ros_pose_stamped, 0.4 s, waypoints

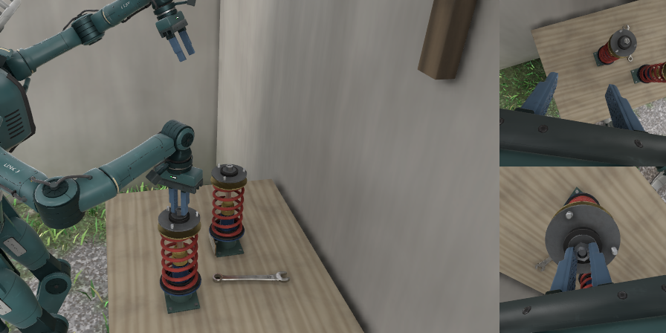R 522 -299 303, 0 1 -100, -80 61 0, 18. L 608 136 572, 40 -23 -89, -50 -87 0, 65. Base. Camera 392 -1302 1005, 26 83 -49, 96 -26 6
right_pose: {position: {x: 0.5221, y: -0.2988, z: 0.3025}, orientation: {x: -0.444, y: 0.896, z: 0.003, w: 0.004}}
right_gripper: {position: 0.0180}
left_pose: {position: {x: 0.6084, y: 0.1357, z: 0.5718}, orientation: {x: 0.939, y: -0.249, z: 0.231, w: 0.061}}
left_gripper: {position: 0.0655}
base: {forward: 0.0000, left: 0.0000, turn_left: 0.000}

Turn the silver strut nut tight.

right_pose: {position: {x: 0.5224, y: -0.3002, z: 0.3035}, orientation: {x: -0.448, y: 0.894, z: 0.003, w: 0.004}}
right_gripper: {position: 0.0330}
left_pose: {position: {x: 0.6086, y: 0.1353, z: 0.5716}, orientation: {x: 0.939, y: -0.249, z: 0.231, w: 0.061}}
base: {forward: 0.0000, left: -0.0001, turn_left: 0.000}
